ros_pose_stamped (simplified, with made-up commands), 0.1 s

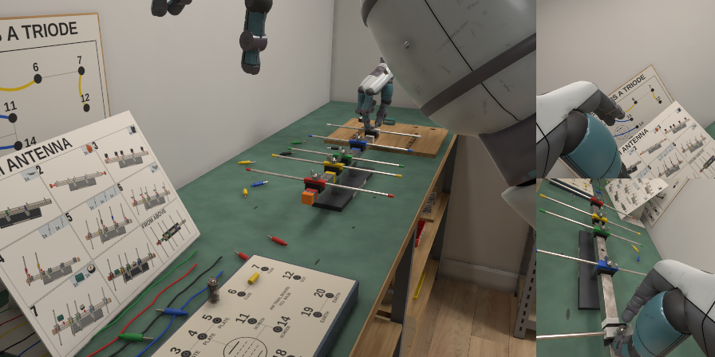R 644 -332 131, 0 0 -100, 52 86 0, 10, tips 22 37 153, 23 81 155, 8 54 92. L 625 548 452, 42 -7 -91, -89 16 -42, 119, tips 21 14 152, 30 -130 154, 6 -130 154. Base. Camera 286 1056 498, 42 -83 -37, -89 -45 0
right_pose: {position: {x: 0.6444, y: -0.3325, z: 0.1310}, orientation: {x: 0.267, y: 0.964, z: 0.000, w: 0.002}}
right_gripper: {position: 0.0101}
right_thumb: {thumb_x: 0.0217, thumb_y: 0.0370, thumb_z: 0.1530}
right_index: {index_x: 0.0231, index_y: 0.0812, index_z: 0.1549}
right_middle: {middle_x: 0.0080, middle_y: 0.0539, middle_z: 0.0924}
left_pose: {position: {x: 0.6251, y: 0.5476, z: 0.4525}, orientation: {x: -0.629, y: 0.747, z: -0.165, w: 0.140}}
left_gripper: {position: 0.1190}
left_thumb: {thumb_x: 0.0214, thumb_y: 0.0136, thumb_z: 0.1519}
left_index: {index_x: 0.0299, index_y: -0.1296, index_z: 0.1536}
left_middle: {middle_x: 0.0058, middle_y: -0.1301, middle_z: 0.1545}
base: {forward: 0.0000, left: 0.0000, turn_left: 0.000}

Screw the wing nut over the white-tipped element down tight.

right_pose: {position: {x: 0.6441, y: -0.3325, z: 0.1310}, orientation: {x: 0.334, y: 0.942, z: 0.000, w: 0.002}}
right_gripper: {position: 0.0058}
right_thumb: {thumb_x: 0.0216, thumb_y: 0.0394, thumb_z: 0.1530}
right_index: {index_x: 0.0236, index_y: 0.0772, index_z: 0.1543}
right_middle: {middle_x: 0.0079, middle_y: 0.0539, middle_z: 0.0925}
left_pose: {position: {x: 0.6252, y: 0.5476, z: 0.4522}, orientation: {x: -0.629, y: 0.747, z: -0.165, w: 0.140}}
left_thumb: {thumb_x: 0.0214, thumb_y: 0.0135, thumb_z: 0.1519}
